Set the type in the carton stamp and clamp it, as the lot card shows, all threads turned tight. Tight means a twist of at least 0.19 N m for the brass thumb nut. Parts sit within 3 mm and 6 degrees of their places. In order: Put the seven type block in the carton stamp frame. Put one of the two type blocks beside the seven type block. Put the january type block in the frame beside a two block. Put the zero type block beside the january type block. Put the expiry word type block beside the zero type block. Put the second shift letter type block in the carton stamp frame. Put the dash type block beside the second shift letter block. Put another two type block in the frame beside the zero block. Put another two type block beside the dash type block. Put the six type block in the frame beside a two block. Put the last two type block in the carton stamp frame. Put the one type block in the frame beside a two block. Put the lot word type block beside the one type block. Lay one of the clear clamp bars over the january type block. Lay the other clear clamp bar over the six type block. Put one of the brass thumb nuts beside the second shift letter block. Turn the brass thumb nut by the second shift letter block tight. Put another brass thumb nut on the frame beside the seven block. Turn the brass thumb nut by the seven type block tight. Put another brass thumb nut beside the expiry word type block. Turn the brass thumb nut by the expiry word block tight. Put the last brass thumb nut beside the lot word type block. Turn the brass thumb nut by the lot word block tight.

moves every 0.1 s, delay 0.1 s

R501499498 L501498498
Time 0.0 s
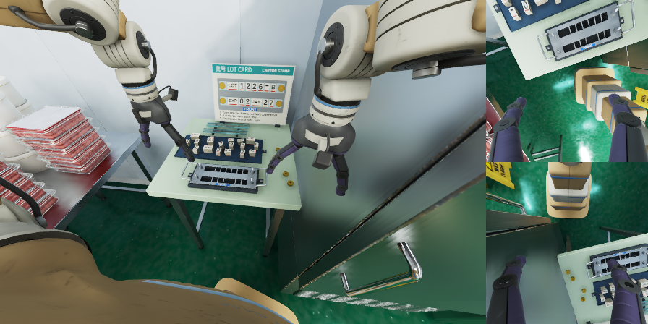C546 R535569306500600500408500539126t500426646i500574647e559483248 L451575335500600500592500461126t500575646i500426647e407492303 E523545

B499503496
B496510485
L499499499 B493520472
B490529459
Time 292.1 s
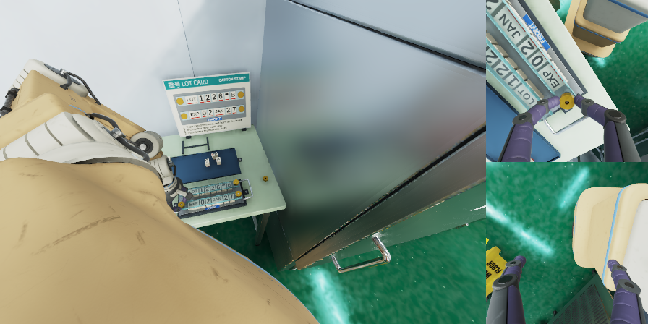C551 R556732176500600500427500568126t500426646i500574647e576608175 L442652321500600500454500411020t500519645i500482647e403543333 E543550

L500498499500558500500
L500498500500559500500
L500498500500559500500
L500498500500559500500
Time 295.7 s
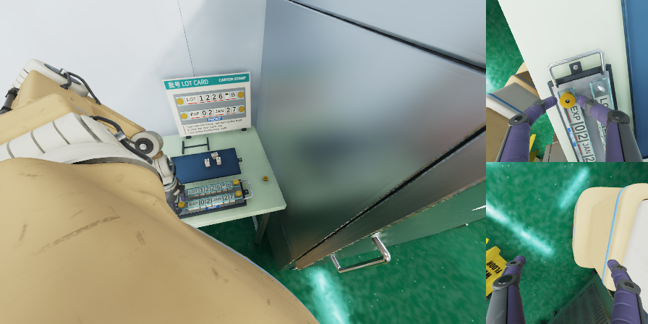C551 R556732176500600500427500568126t500426646i500574647e576608175 L442653321500600500482500598030t500524646i500477647e403544333 E543550

L500498498500441500500
L500499498500442500500
L500499499500441500500
L500499499500442500500
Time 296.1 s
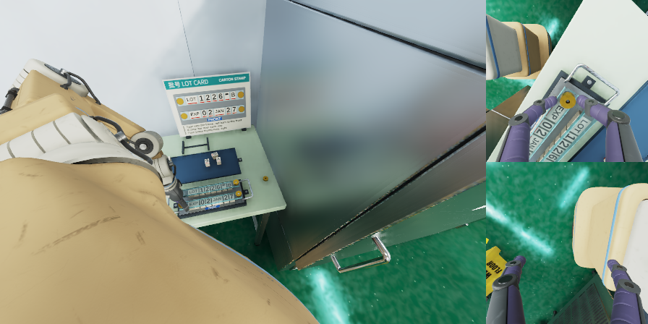C551 R556732176500600500427500568126t500426646i500574647e576608175 L442653321500600500418500557030t500524646i500477647e403543333 E543550

L500498499500441500500
L501498499500441500500
L501499499500442500500
L500499499500441500500
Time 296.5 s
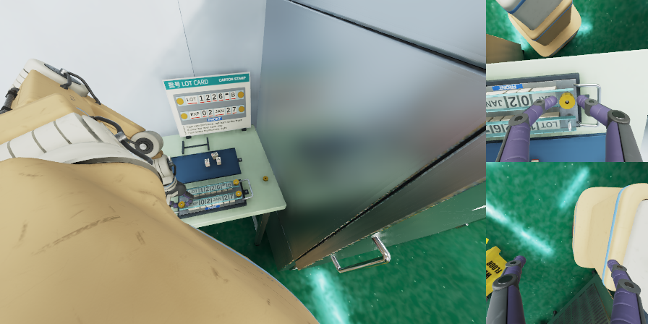C551 R556732176500600500427500568126t500426646i500574647e576608175 L442652321500600500404500472030t500524646i500477647e403543333 E543550

L500498499500441500500
L500498499500441500500t500496501i500505500
L500499499500441500500
L500499499501444500500t500496500i500505500
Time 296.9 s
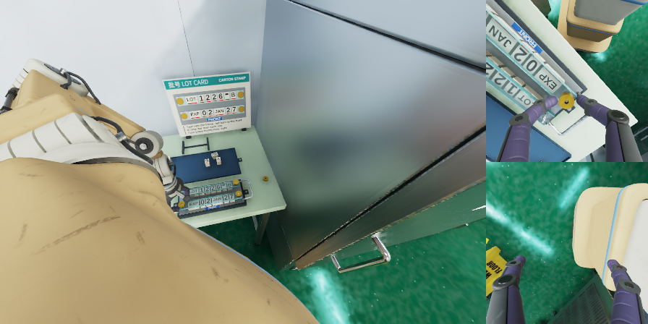C551 R556732176500600500427500568126t500426646i500574647e576608175 L441653321500600500471500404025t500521646i500479647e403543333 E543550

L501498499501465500500i500503499
L500498498500489500500t500495498i500509497
L500499498t500491496i500514494
L500499498500500500500t500490496i500516494
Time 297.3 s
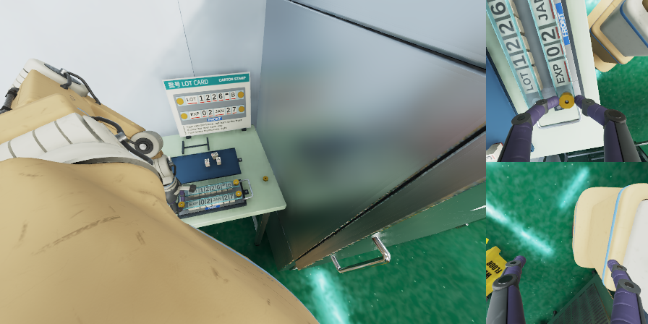C551 R556732176500600500427500568126t500426646i500574647e576608175 L442652321500600500502500400021t500519646i500481647e403543333 E543550

L500498499500504500500t500489496i500519493
L500498499500525500500t500482492i500529486
L500498498500547500500t500478490i500533483
L500498498500556500500
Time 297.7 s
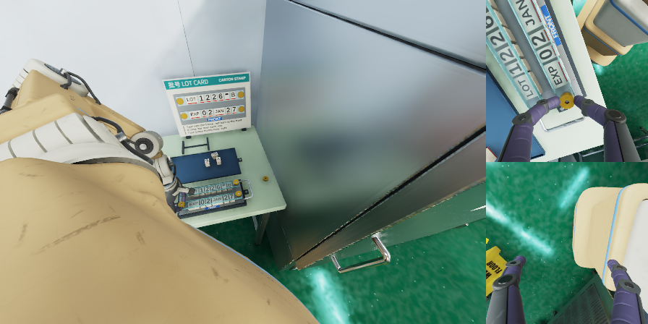C551 R556732176500600500427500568126t500426646i500574647e576608175 L442653321500600500466500406019t500518645i500483646e403543333 E543550

L500498498500559500500
L500498499500559500500t500480491i500531485
L500498499500560500500i500530485
L501498499501560500500
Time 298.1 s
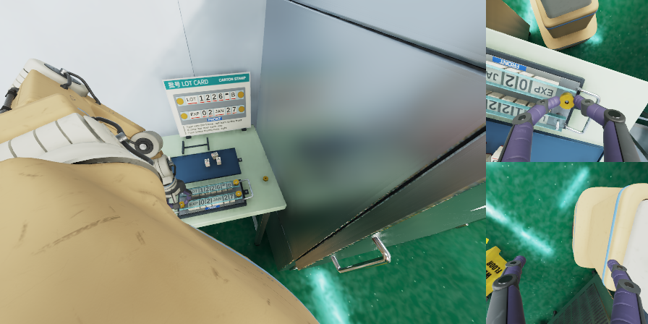C551 R556732176500600500427500568126t500426646i500574647e576608175 L441653321500600500406500466019t500518645i500483646e403543333 E543550

L501498499501560500500t500481492i500529486
L501498499500559500500
L501498499500559500500
L501498499500559500500t500481492i500528487
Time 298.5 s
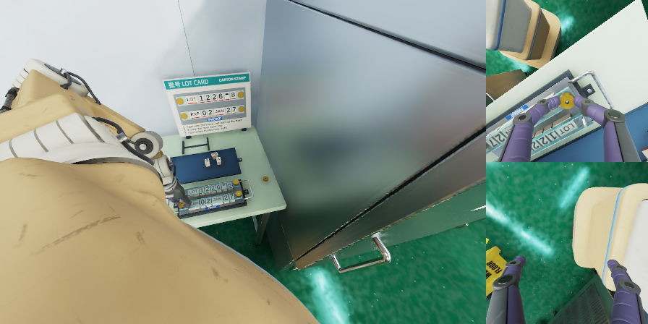C551 R556732176500600500427500568126t500426646i500574647e576608175 L442653321500600500410500544019t500518645i500483646e403543333 E543550

L501498499500558500500
L501498499500558500500t500482492i500526488
L501498499501559500500i500525488
L501498498501559500500t500483493i500525489
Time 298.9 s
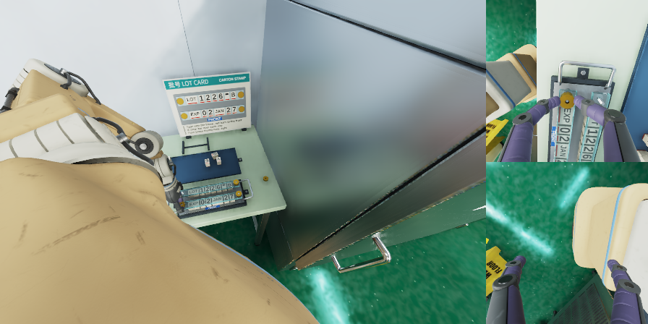C551 R556732176500600500427500568126t500426646i500574647e576608175 L442653321500600500477500597019t500518645i500483646e403543333 E543550

L501498498500558500500
L501498498500558500500
L501498498500560500500
L501498498500558500500
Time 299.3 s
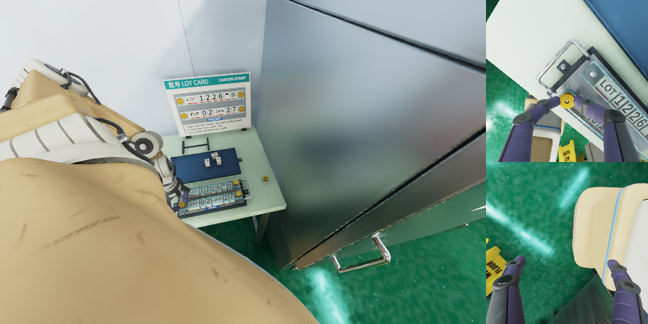C551 R556732176500600500427500568126t500426646i500574647e576608175 L442653321500600500561500579019t500518645i500483646e403543333 E543550

L501498498500558500500t500484493i500524489
L501498498500559500500
L501498498500558500500
L501498498500559500500
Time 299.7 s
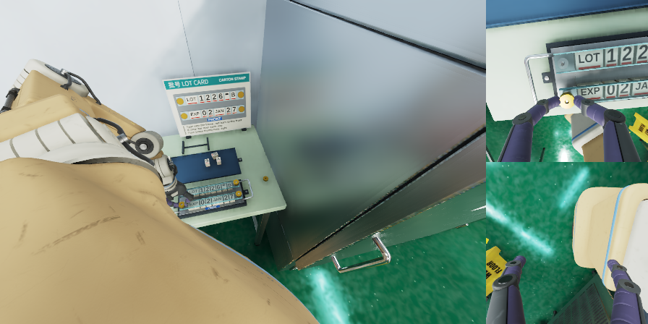C551 R556732176500600500427500568126t500426646i500574647e576608175 L442653321500600500600500503019t500518645i500482646e403544333 E543550

L501498498500559500500t500488496i500518493
L500498498500558500500t500496499i500507498
L500498498500550500500t500501500i500499500
L500498498500510500500t500503500i500497500
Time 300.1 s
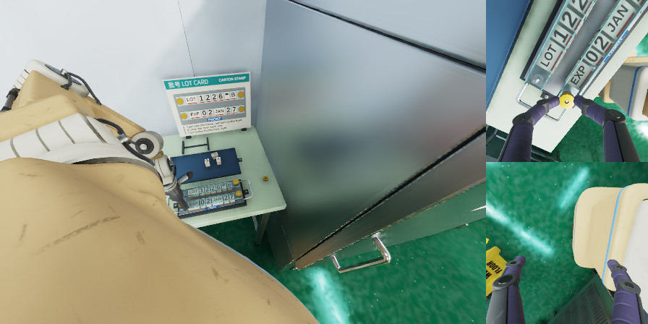C551 R556732176500600500427500568126t500426646i500574647e576608175 L442653321500600500567500425021t500518646i500481647e403544333 E543550

L500499498500466500500t500504500i500497500
L500499499500445500500
L500499499500442500500t500501500
L500498499500441500500
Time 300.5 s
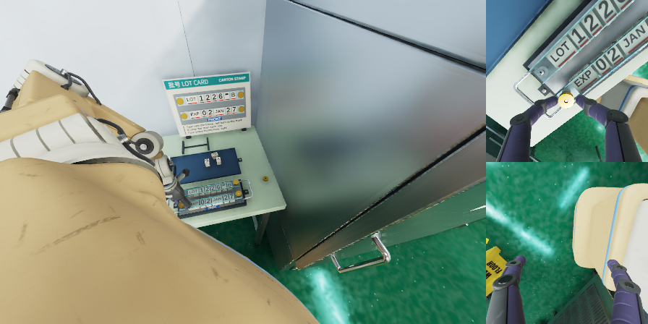C551 R556732176500600500427500568126t500426646i500574647e576608175 L442653321500600500593500464028t500522646i500478647e403544333 E543550

L500498499500440500500t500501500i500499500
L500499499500440500500
L500499499500441500500
L500499499500441500500
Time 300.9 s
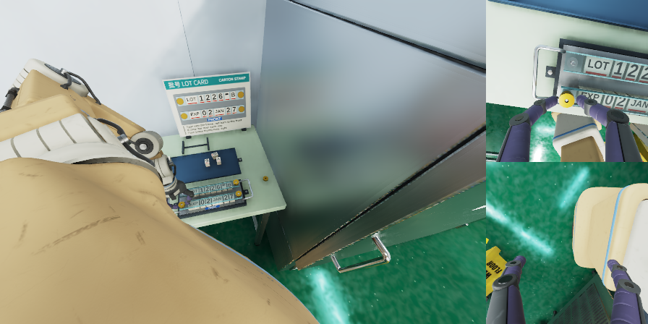C551 R556732176500600500427500568126t500426646i500574647e576608175 L442653321500600500586500551029t500523646i500477647e403543333 E543550

L500498499500441500500
L500498499500441501500
L500499499500441501500
L501499499500441500500
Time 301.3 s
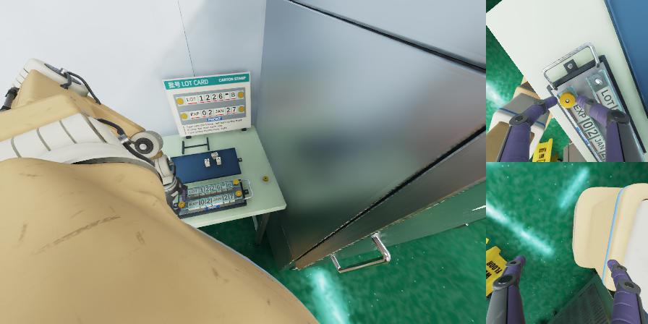C551 R556732176500600500427500568126t500426646i500574647e576608175 L442653321500600500515500599030t500523646i500477647e403543333 E543550

L500499498500441500500
L500498498500440500500
L500498499500442500500
L500499499500442500500
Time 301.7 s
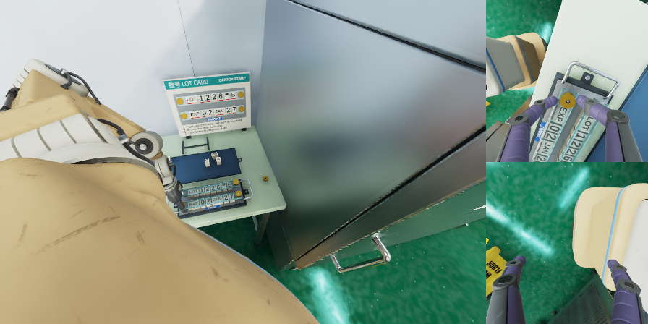C551 R556732176500600500427500568126t500426646i500574647e576608175 L441653321500600500425500566030t500523646i500477647e403543333 E543550

L501499499500441500500
L501498499500441500500
L500498499500441500500
L500499499500442500500
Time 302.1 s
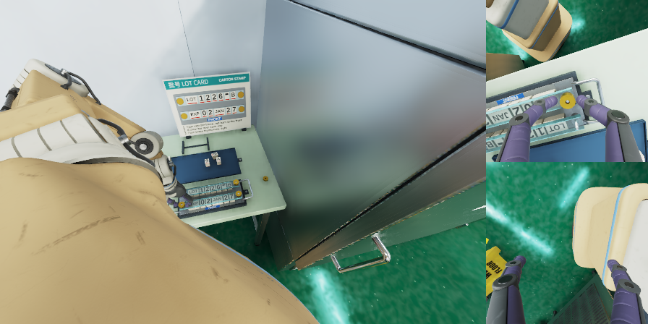C551 R556732176500600500427500568126t500426646i500574647e576608175 L442653321500600500401500483030t500523646i500477647e403543333 E543550

L500499499500442500500
L500498499500441500500
L500498499500440500500t500495500i500507499
L501499499500441500500t500497500i500505499
